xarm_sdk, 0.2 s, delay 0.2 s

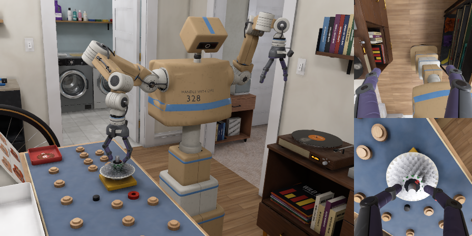R 269 -520 978, 0 0 -100, 72 70 0, 43, tips 0 -31 146, 0 29 147. L 361 192 1273, 0 0 -100, 0 -100 0, 126, tips 0 75 146, 0 -74 147. Base. Camera 1430 -945 1540, -82 49 -30, 50 87 5
right.set_servo_cartesian([269.2, -520.2, 977.6, 180.0, 0.0, 134.1])
right.set_gripper_position(293)
right.move_thumb(0.0, -30.7, 145.8)
right.move_index(0.0, 29.4, 146.5)
left.set_servo_cartesian([360.9, 192.5, 1273.4, -180.0, 0.0, 0.0])
left.set_gripper_position(850)
left.move_thumb(0.0, 74.5, 146.0)
left.move_index(0.0, -74.0, 146.6)
base.move(0.0, 0.0, 0.0)

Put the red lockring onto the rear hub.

right.set_servo_cartesian([295.9, -517.1, 1010.7, 179.9, 0.0, 147.8])
right.set_gripper_position(355)
right.move_thumb(0.0, -34.4, 145.9)
right.move_index(0.0, 34.1, 146.5)
left.set_servo_cartesian([360.3, 192.7, 1273.7, -180.1, -0.1, 0.0])
base.move(0.0, -0.1, 0.0)
